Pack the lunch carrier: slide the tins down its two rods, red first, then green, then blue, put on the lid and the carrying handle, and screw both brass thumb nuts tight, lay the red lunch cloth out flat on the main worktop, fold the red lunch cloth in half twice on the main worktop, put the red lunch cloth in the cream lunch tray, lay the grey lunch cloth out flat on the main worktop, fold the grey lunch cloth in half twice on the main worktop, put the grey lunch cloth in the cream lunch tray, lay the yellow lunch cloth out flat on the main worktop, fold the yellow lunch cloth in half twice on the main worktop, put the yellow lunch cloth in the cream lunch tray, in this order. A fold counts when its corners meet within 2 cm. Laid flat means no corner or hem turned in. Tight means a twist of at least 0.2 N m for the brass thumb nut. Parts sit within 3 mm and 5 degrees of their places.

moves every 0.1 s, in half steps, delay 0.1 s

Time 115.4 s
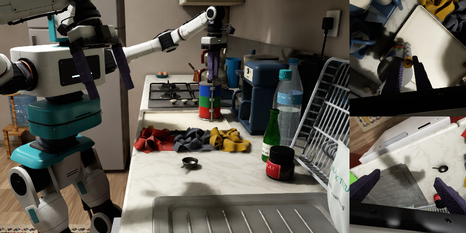C518 R461554451532593481550500587128e369511445 L541568591500600501436501423023e491532637

hold
hold
hold
hold
L500500500
hold
hold
hold
hold
L500500500500500500513
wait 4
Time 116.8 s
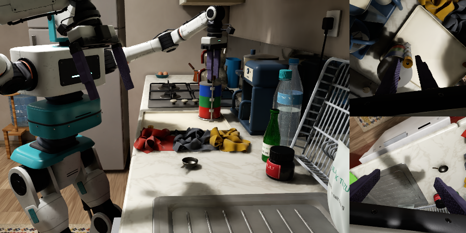C518 R461554451532593481550500587128e369511445 L541568591500600501436501423036e491532637

hold
L500500500500474500500
L502500501500430500500
L502500501500400500500
L499500502500390500500
L499500502500388500500
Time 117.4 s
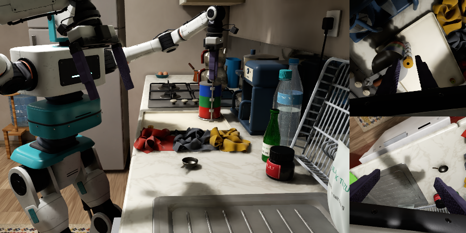C518 R461554451532593481550500587128e369511445 L541568591500600501476500403036e492533637

L500500500500388500500
L501500498500388500500
L500500500500414500500
L500500503500460500500
L502500501500490500500
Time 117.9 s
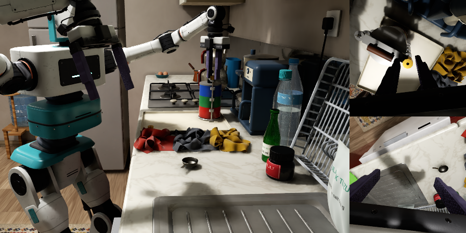C518 R461554451532593481550500587128e369511445 L541568591500600500568500426036e492534637

hold
L498500499
hold
L500500500
hold
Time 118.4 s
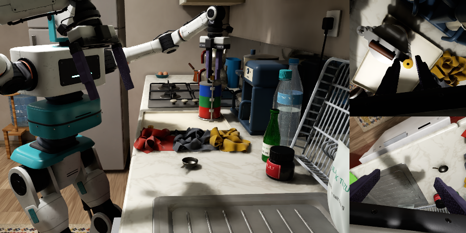C518 R461554451532593481550500587128e369511445 L541568592500600500571500430036e492534637

hold
L500500500500500500496
hold
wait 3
L500500500500500500496
hold
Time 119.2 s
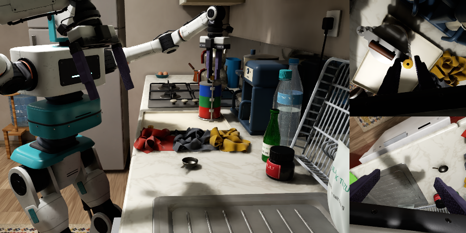C518 R461554451532593481550500587128e369511445 L542568591500600500571500430032e492534637

L500500500500500500496
hold
L500500500500500500496
hold
L500500500500500500496
hold
L500500500502500501496
hold
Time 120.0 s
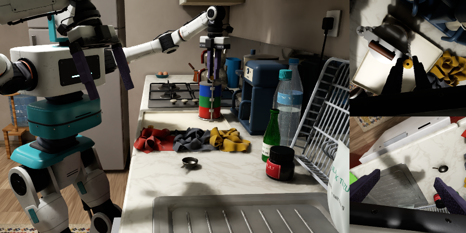C518 R461554451532593481550500587128e369511445 L542568591500600500571500430022e492534637

L500500500500500500500
hold
hold
L500500500500518500500
L500500500500550500500
L500500500500570500500
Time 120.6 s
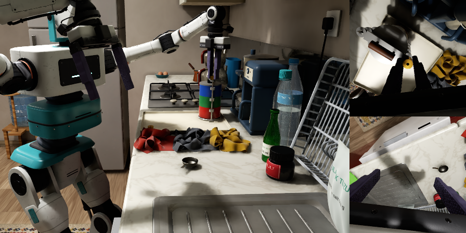C518 R461554451532593481550500587128e369511445 L542568591499600500567501426022e492534637

L499500502500578500500
L499500502500578500500
L499500502500578500500
L500500500500578500500
L500500500500578500500
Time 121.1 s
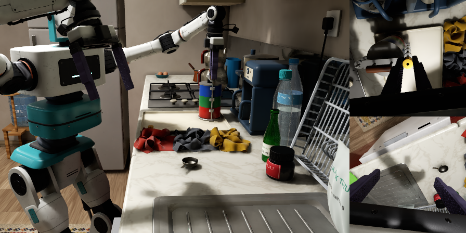C518 R461554451532593481550500587128e369511445 L542568591500600501502501400022e492534637

L499500502500578500500
L499500502500560500500
L499500502500528500500
hold
hold
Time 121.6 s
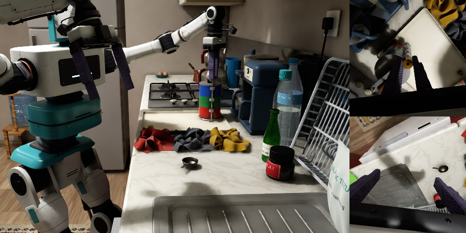C518 R461554451532593481550500587128e369511445 L542568591500600500448500415022e492534637

L500500500500500500514
hold
hold
hold
hold
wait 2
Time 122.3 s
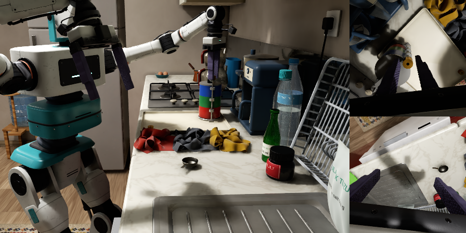C518 R461554451532593481550500587128e369511445 L542568591500600500447500415036e492534637

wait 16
L500500500500516500500e495488503
L500500500500528500500
L498498499500520500500
L498500499500508500500
hold
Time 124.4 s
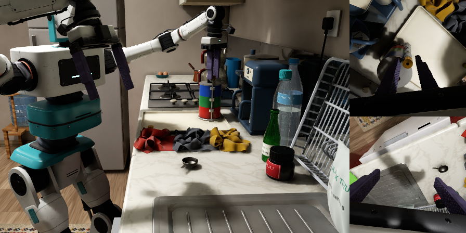C518 R461554451532593481550500587128e369511445 L541568591500600501436501423036e492533637

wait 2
L502500501500500500496
hold
L500500500
hold
L498500499500500500496
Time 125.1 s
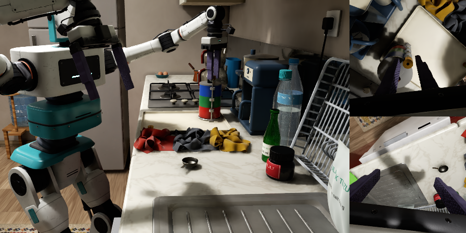C518 R461554451532593481550500587128e369511445 L541568591500600501436501423035e492533637

L500500500500500500496
L500500500500500500496
L500500500500500500496
L500500500500500500496
L500500500500500500496
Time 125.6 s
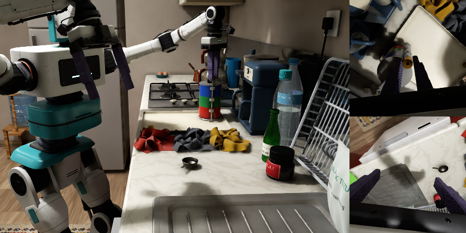C518 R461554451532593481550500587128e369511445 L541568591500600501436501423024e492533637

hold
L500500500500500500496
L500500500500500500505
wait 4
L498500499
hold
L497500500500502500500
hold
hold
hold
L498500499500500500510
L498500499500500500508
hold
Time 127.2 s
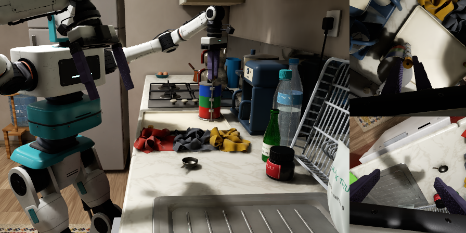C518 R461554451532593481550500587128e369511445 L541568591501600501435501424023e492533637

hold
hold
hold
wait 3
L502500501500460500500e493482505
L503500503500420500500e491474505
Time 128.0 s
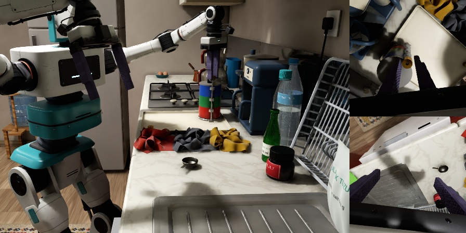C518 R461554451532593481550500587128e369511445 L541568591500600501435501424031e492533637

L502498501498406499500
L500500500498406499500e495488503
L500500500500406500500e492480501
L500500500500406500500
L500500500500406500500
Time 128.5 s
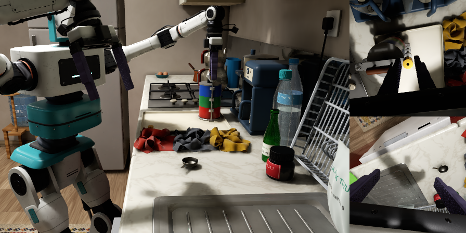C518 R461554451532593481550500587128e369511445 L541568591500600501513501401031e489527638

L500500500498406499500
L500500500498406499500e497494503
L500500500500406500500
L500500500500406500500
L500500500500406500500e497494500
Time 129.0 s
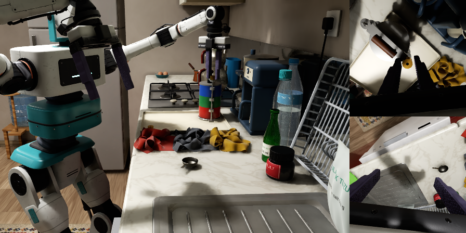C518 R461554451532593481550500587128e369511445 L541568591501600500585500448031e489526639

L500500500500406500500
L500500500500406500500
L500500500500406500500e497494500
L500500500500406500500
L498500499498406499500
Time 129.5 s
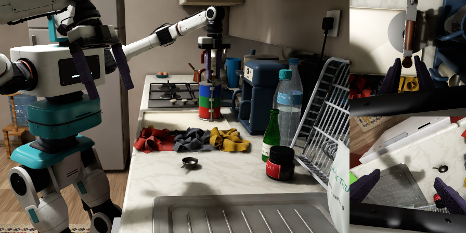C518 R461554451532593481550500587128e369511445 L541568591500600501594499534031e489525639

L500500500498406499500e496494502
L502500501500406500500
L500500500500406500500
L498500499500406500500e497494500
L500500500498406499500
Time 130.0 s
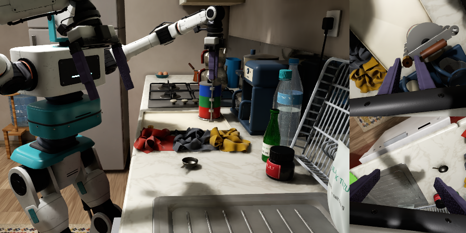C518 R461554451532593481550500587128e369511445 L541568591501600501532499595031e488524638

L500500500498406499500
L500500500499404502500e496492499
L500500500499404502500
L500498500498406499500
L500500500500406500500
